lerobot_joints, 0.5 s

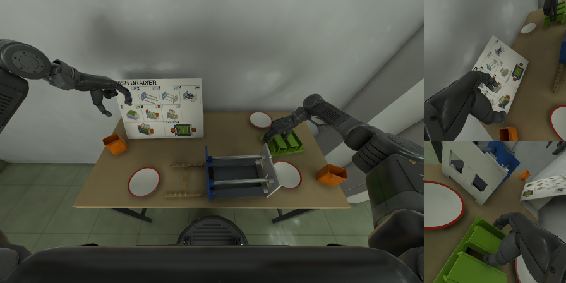R joints 68 42 -77 47 117 -81 -103, 516 -323 51, 0 0 -100, -17 99 0, 72, tips 15 3 125, 24 90 125, 6 90 125, -10 40 66, -21 39 60. L joints 60 66 -37 102 86 -78 -7, 480 336 292, 0 0 -100, -82 57 0, 61, tips 15 -9 124, 23 -85 125, 6 -84 125, -10 -40 66, -22 -39 59. Torso joints 306. Base. Head 0 52. Camera 82 0 628, 59 0 -81, 0 -100 0
{"right_j1.pos": 67.9, "right_j2.pos": 42.0, "right_j3.pos": -77.5, "right_j4.pos": 47.2, "right_j5.pos": 117.0, "right_j6.pos": -81.4, "right_j7.pos": -103.1, "right_grip.pos": 75, "right_thumb_x.pos": 14.6, "right_thumb_y.pos": 3.5, "right_thumb_z.pos": 124.6, "right_index_x.pos": 24.1, "right_index_y.pos": 90.4, "right_index_z.pos": 125.4, "right_middle_x.pos": 6.0, "right_middle_y.pos": 90.0, "right_middle_z.pos": 125.2, "right_ring_x.pos": -9.8, "right_ring_y.pos": 40.3, "right_ring_z.pos": 66.0, "right_little_x.pos": -20.9, "right_little_y.pos": 38.5, "right_little_z.pos": 59.7, "left_j1.pos": 59.7, "left_j2.pos": 66.4, "left_j3.pos": -37.0, "left_j4.pos": 101.7, "left_j5.pos": 86.2, "left_j6.pos": -78.0, "left_j7.pos": -6.8, "left_grip.pos": 63, "left_thumb_x.pos": 15.0, "left_thumb_y.pos": -8.5, "left_thumb_z.pos": 123.8, "left_index_x.pos": 23.4, "left_index_y.pos": -84.6, "left_index_z.pos": 125.2, "left_middle_x.pos": 6.2, "left_middle_y.pos": -84.2, "left_middle_z.pos": 125.3, "left_ring_x.pos": -10.4, "left_ring_y.pos": -40.5, "left_ring_z.pos": 66.0, "left_little_x.pos": -21.5, "left_little_y.pos": -38.8, "left_little_z.pos": 59.1, "t1.pos": 306.3, "forward.pos": 0.0, "left.pos": 0.0, "turn_left.pos": 0.0, "pan.pos": 0.0, "tilt.pos": 51.9}

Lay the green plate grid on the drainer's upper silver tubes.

{"right_j1.pos": 67.9, "right_j2.pos": 42.0, "right_j3.pos": -77.5, "right_j4.pos": 47.2, "right_j5.pos": 117.0, "right_j6.pos": -81.4, "right_j7.pos": -103.1, "right_grip.pos": 59, "right_thumb_x.pos": 14.8, "right_thumb_y.pos": 10.4, "right_thumb_z.pos": 124.6, "right_index_x.pos": 24.1, "right_index_y.pos": 81.1, "right_index_z.pos": 125.3, "right_middle_x.pos": 5.9, "right_middle_y.pos": 80.7, "right_middle_z.pos": 125.2, "right_ring_x.pos": -9.9, "right_ring_y.pos": 40.2, "right_ring_z.pos": 66.0, "right_little_x.pos": -20.6, "right_little_y.pos": 38.6, "right_little_z.pos": 59.7, "left_j1.pos": 59.7, "left_j2.pos": 66.4, "left_j3.pos": -37.0, "left_j4.pos": 101.7, "left_j5.pos": 86.2, "left_j6.pos": -78.0, "left_j7.pos": -6.8, "left_grip.pos": 64, "left_thumb_x.pos": 15.0, "left_thumb_y.pos": -7.8, "left_thumb_z.pos": 123.9, "left_index_x.pos": 23.5, "left_index_y.pos": -85.2, "left_index_z.pos": 125.1, "left_middle_x.pos": 6.2, "left_middle_y.pos": -84.3, "left_middle_z.pos": 125.3, "left_ring_x.pos": -10.5, "left_ring_y.pos": -40.5, "left_ring_z.pos": 65.8, "left_little_x.pos": -21.2, "left_little_y.pos": -38.8, "left_little_z.pos": 58.9, "t1.pos": 306.3, "forward.pos": 0.0, "left.pos": 0.0, "turn_left.pos": 0.0, "pan.pos": 0.0, "tilt.pos": 51.8}
